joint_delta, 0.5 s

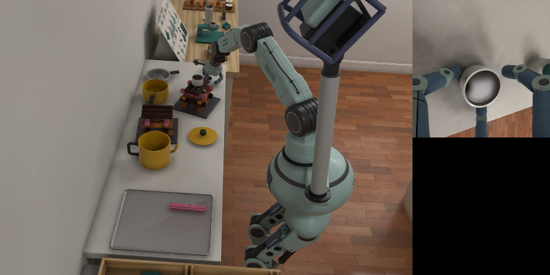R joints 51 54 71 12 26 52, 438 -572 874, 26 -32 -91, -40 -90 20, 67, tips 0 -42 146, 36 21 147, -36 21 146. Torso joints 284. Base. Camera 134 1317 2036, 12 -77 -63, -98 -19 5

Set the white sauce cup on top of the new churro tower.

R500502500501498498489t500505500i493497499m506496499 B500500500
